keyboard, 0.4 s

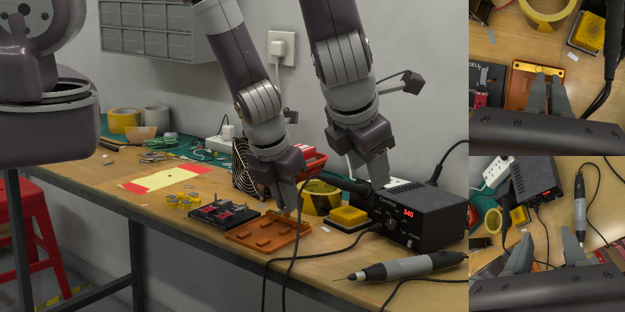R 207 275 818, 32 82 47, 43 31 -85, 44. L 99 389 972, 27 91 32, 75 1 -66, 10. Base. Camera 451, 0 30 96, 100 0 0

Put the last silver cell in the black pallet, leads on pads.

L> a54 r3 w54 x2
